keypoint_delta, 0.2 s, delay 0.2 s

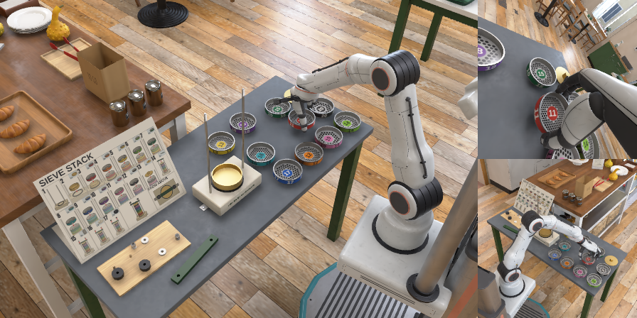R 243 1249 1443, 17 99 2, -8 -1 100, 99, tips 21 7 177, 34 127 178, 9 127 178, -14 59 81, -31 59 73. Base. Camera 1303, 0 72 70, 100 0 0

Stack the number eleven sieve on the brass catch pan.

R465472423507501518492501487t501514500i499492500m500493499r500502499l500501499
